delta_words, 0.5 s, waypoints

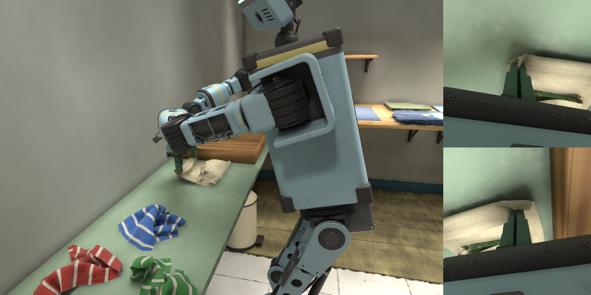R -142 496 1364, 0 100 -1, 28 1 96, 2. L -188 495 1189, 0 100 0, 29 0 96, 3. Base. Camera 548, -1 32 95, 100 3 0

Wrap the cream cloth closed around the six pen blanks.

R right 23 up 53 near 5 tipaway 0 open 2 L right 20 up 54 near 3 tipaway 0 open 2 B500500500
